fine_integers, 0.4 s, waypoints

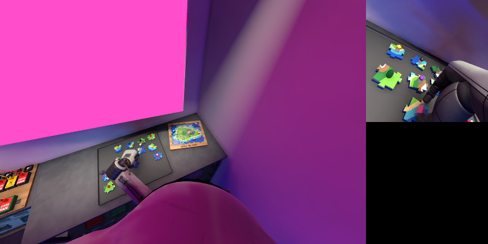R 390 398 49, 4 1 -100, 98 21 4, 12, tips 20 34 149, 21 78 151, 8 53 89, -14 48 79. Base. Head 9 50. Camera 106 12 868, 64 10 -76, 15 -99 0
39036,39787,4949,19629,24217,502,1209,1960,3384,14870,2052,7750,15056,829,5257,8902,-1372,4841,7933,0,0,0,1501,8681

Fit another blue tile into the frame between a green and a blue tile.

39020,39807,3415,19627,24217,520,129,1970,4032,14871,2225,6677,15068,824,5200,8927,-1378,4891,7954,-9,-1,1,1497,8684
